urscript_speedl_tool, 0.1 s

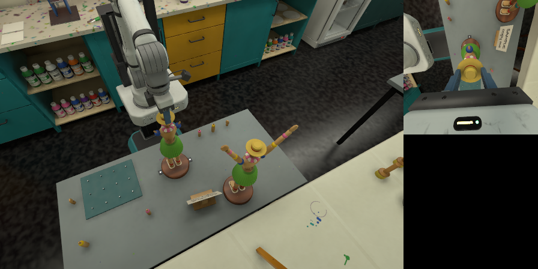R -123 543 462, 0 100 0, 45 0 -89, 47. Base. Camera 1662, 1 82 57, 100 -1 0

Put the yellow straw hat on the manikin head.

speedl(in_tool([-0.011, 0.000, -0.080, 0.00, 0.00, 0.00]), a=5)
rq_move(146)
set_base([0.000, 0.000, 0.00])
